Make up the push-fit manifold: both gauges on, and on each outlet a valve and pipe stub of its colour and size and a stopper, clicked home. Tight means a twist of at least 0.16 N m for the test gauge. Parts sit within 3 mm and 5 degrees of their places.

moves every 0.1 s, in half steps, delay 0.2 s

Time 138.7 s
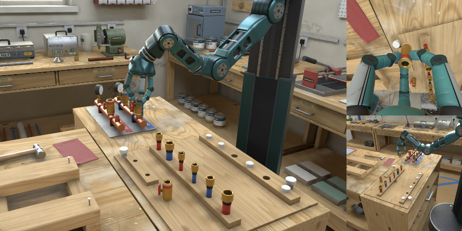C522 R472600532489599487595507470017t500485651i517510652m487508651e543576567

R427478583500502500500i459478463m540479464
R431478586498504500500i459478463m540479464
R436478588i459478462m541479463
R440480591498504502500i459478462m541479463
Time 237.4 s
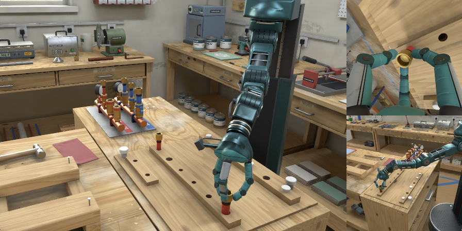C522 R542629433490595471549530582030t500476653i521512653m482510653e575581527

Rm531482478
hold
Ri469482479
R498498498
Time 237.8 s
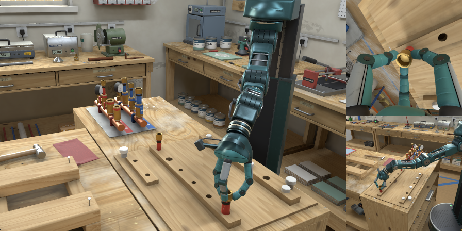C522 R542629433490595471549530582025t500479651i520512652m485509651e575581527

R498486498
R498470500t500524486i467481477m531483477
R483456506498504500500t500527484i464479473m534481473
R462454516498508500500t500530481i461477468m537479468
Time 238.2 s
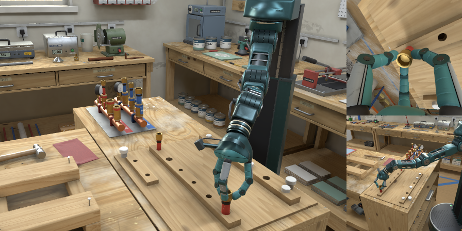C522 R542629433490595471549530582025t500479651i520512652m485509651e575580527

R431460528500512500500t500531480i460477466m538478467
R413470541502516500500t500527484i463479471m535481472
R400476551502520500500t500524486i465480474m532482476
R399478555500520500500t500527484i462478470m535481472
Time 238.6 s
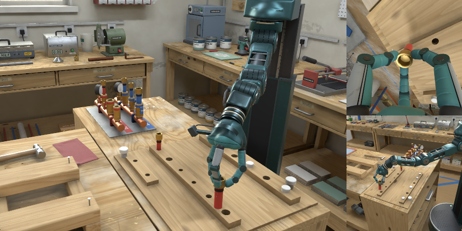C522 R535620436489595471553530580024t500480650i520512652m485508651e572580528

R401478558500520502500t500530481i459476465m538479467
R404480562502520502500m538479467
R408482566502520500500m538479467
R409482567502520500500m538479467
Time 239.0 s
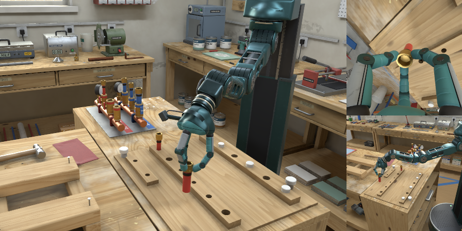C522 R514615447485595474563530572024t500480650i520512652m485508651e562580532

R411482571502520500500
R414480575502522500500m538480467
R418482578500522500500m538480467
R421482582500520500500m538480467
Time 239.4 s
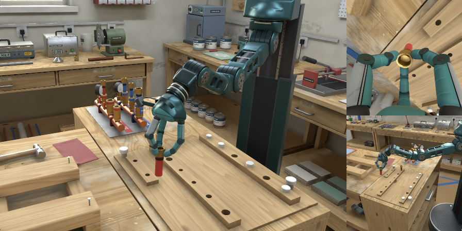C522 R495612460482596477573529562024t500480650i520512652m485508651e553580537

R423484586502520500500m538480467
R425484585502520500500m538480467
R428484589502522500500m538480467
R430484593502522500500i459476464m538480467
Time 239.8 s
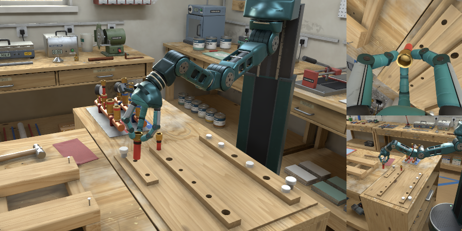C522 R478608477479596480581528551023t500480650i520512652m485508651e545581544

R437484596502522500500m538480467
R439484598502520500500m538480467
R443484599502522500500m538480467
R446484601500522500500m538480468
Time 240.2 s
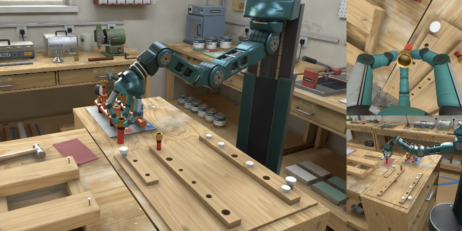C522 R463605496477596485588527538023t500480650i520512652m485508651e537581551

R450486602500522500500m538481468
R454486603502522498500m538481468
R458484605502522498500m538481468
R461484609500522500500m538481468
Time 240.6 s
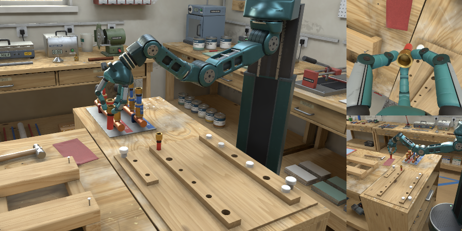C522 R452602516475596489593527524024t500480650i520512652m485508651e531582560

R467488610500522500500m538481468
R469486609500522500500m539481468
R473486611502522498500m539481468
R478488612502522498500m539481468
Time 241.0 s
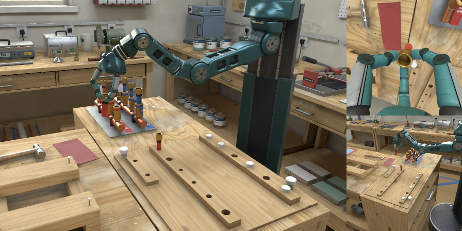C522 R443599539474596493596526509024t500480650i520512652m485508651e526582570

R484488613500522498500m539481468
R488488615500522498500m539481468
R492490612500522500500i459476463m539482468
R497492605500522500500t501530482m539482468
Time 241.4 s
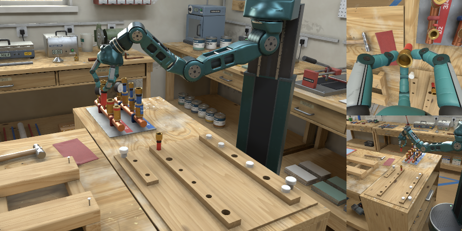C522 R438597562475597497597525494023t500480650i520512652m485508651e521583580

R499494593500518498500t501530482m539482468
R500496575500516498500t501530482m539482468
R501498552500512500500t501530482m539482469
R503502532t501530482m539482469
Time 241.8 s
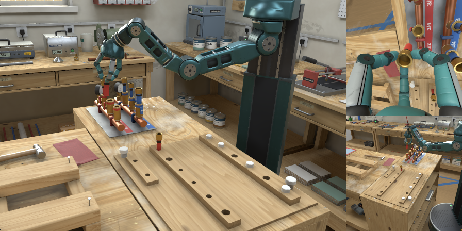C522 R437595584475597500595524480023t500480650i520512652m485508651e519584590

R502502516502502500500t501530482m539482469
Rt501530482m539482469
Ri458476462m539482468
Rt501529482m539482468
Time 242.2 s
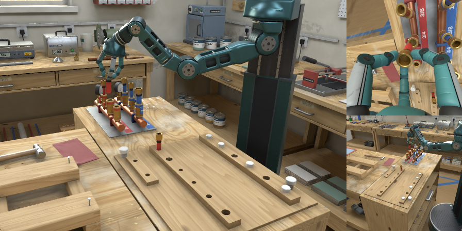C522 R437595592475597501594524474024t500480650i520512652m485508651e519585594

Rt501529482m539482468
Rt501529482m539482469
R500504500500500498500t501529482m539482469
R500516498503500492500t501529482m539482469
R500526498507500489500t501529482m539482468
R500528498507500489500t501529482i458476461m539482468
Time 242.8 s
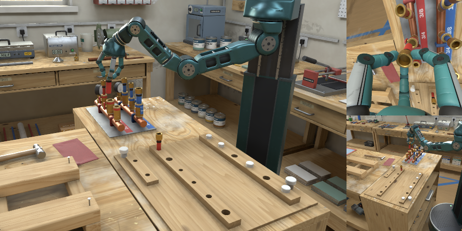C522 R437596592477597502594523474024t500480650i520512652m485508651e519585594

R500528498t501529482m539482469
R500522498502500498500t501529482m539483469
R500520500t501529482m539483469
R500516500t501528484i459476463m538483471
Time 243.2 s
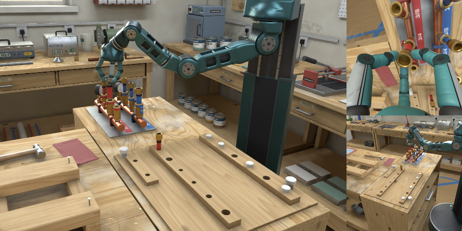C522 R437602592483598505595518475023t500480650i520511651m485508651e518583593

R500518500t501523488i463479471m532487479
R500520500t501520490i466481474m529489482
R500522500t501520490m529489482
R498526502t501520490m529489482
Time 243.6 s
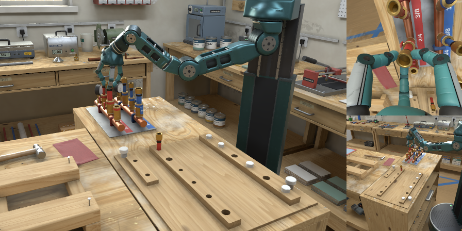C522 R437605592483598505595518475024t500479651i520511652m485509651e519586593

R498526502t501520490m529489482
R500534502t501524487i463479470m533487478
R498538500t501527485i461478466m536485474
R496538501t500532480i461477468m539478465
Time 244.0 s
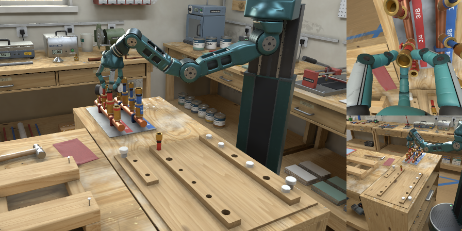C522 R437608592481598505595519475024t500479651i520511651m485509651e520588593

R496534501
R496520501t500531480m538478466
R498510500
R496502501
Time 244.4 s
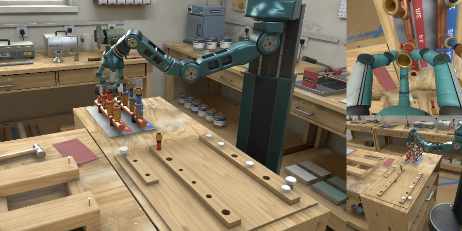C522 R437608592481598505595520475023t500480651i520512651m486508650e520588593

R498496500
hold
hold
Rt500527484i463479472m534480472
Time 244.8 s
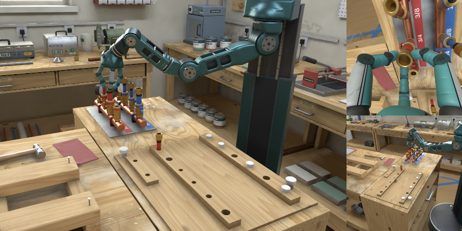C522 R437608592483598506595518475023t500480650i520512651m486508650e520587593

Rt500521489i469482480m528484480
R498502500
R498510500
R498520500
R498530500t500525486i466480475m532482475
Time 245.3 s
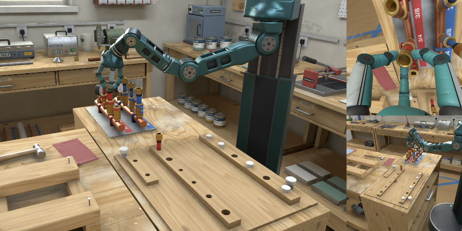C522 R437608592483598505595518475024t500479651i520512652m486508651e520587593

R496538501t500528484i462478471m535480471
R496542501t500531481i460477466m538478466
R496544501i460477467
hold
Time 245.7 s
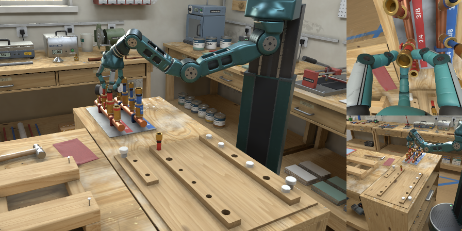C522 R437608592481598505595520475023t500480651i520512651m486508650e520588593

Ri460477468
hold
R496534503
R496520503m537479468
R496508503
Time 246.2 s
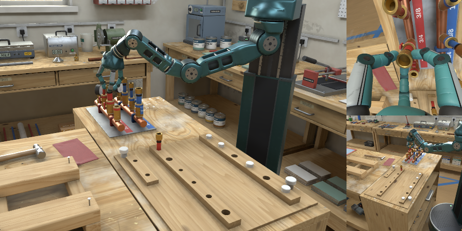C522 R437609591481598505595520475023t500480650i521512651m487508649e520589593

R496500501
R498494502
R498494502
hold
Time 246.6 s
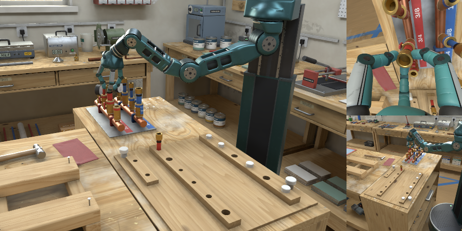C522 R437608591483598506595518475023t500480650i520512651m486508650e520588593

hold
R500498500t500527485i464479474m533481473
R500500500t500512495i483490492m516491491
Rt500499500i500500501m500500501
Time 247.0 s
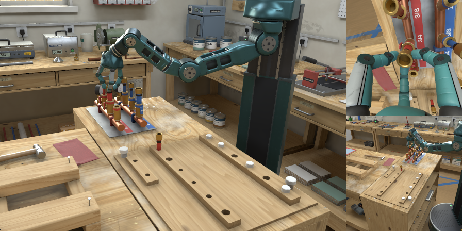C522 R437608592484598506595517475023t500480650i520512651m486508650e520587593

Ri501500500m499500500
R498502500t500499499i501501499m499501499
R498500500t500499499i501500499m499501499
R500486500t500496500i503502500m497502500
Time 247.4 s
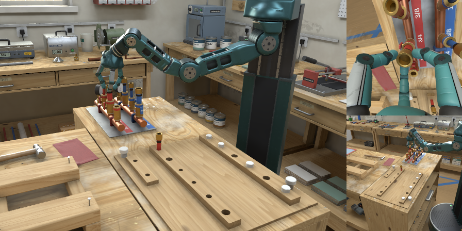C522 R437608592483598505595518475028t500477651i523513653m484509651e520587593

R502470498t500489501i508505500m487508501
R509464479500500498500i508505500
R518472455497500496500t500493501i505503500m490506501
R530488427497500494500t500497501i501501501
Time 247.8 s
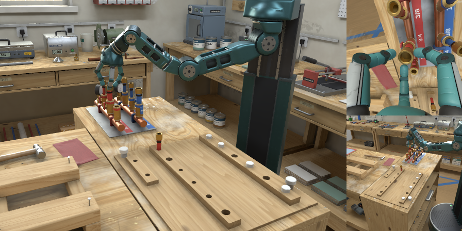C522 R437604591483598505595518475042t500471651i527516652m477513651e519586593

R540502410497500492500
R548514400499500492500
R551516402497500492500
R555516403497500492500
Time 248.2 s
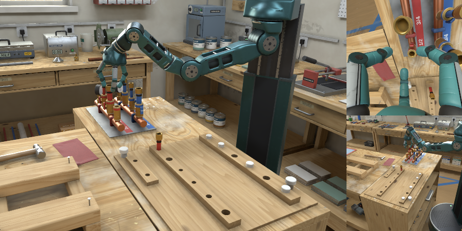C522 R444602576487599504596513475052t500466652i531518653m471517652e520584586

R558516407497502492500
R562518410499502494500
R564518412499502494500
R569520414499502494500
